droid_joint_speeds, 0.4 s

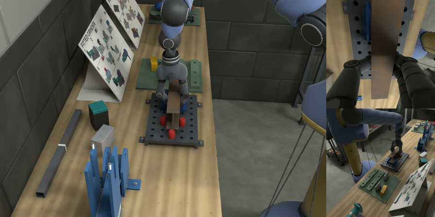R joints -23 112 12 131 -68 13 -5, 483 -494 90, -7 6 -100, -80 59 9, 0, tips 0 -10 176, 15 10 178, -15 10 178. Torso joints 604. Camera 1110 359 868, -45 -66 -61, -84 54 3

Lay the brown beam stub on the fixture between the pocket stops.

[-0.10, 0.00, 0.00, -0.02, 0.06, -0.07, -0.01, 1.00, 0.000, 0.000, 0.000, 0.000, 0.000, 0.000, 0.000, 0.000, 0.000, 0.000]
